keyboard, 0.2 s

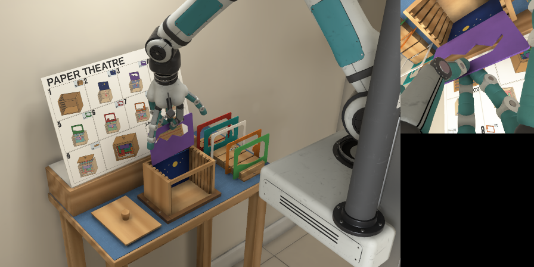R -70 716 1220, 4 98 21, -69 -12 71, 1, tips 0 -8 147, 93 -31 143, 7 7 147, -6 5 150, -93 -31 143. Base. Camera 1757, 1 52 85, 100 -1 0

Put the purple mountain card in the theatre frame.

> a2 f7 s1 x1
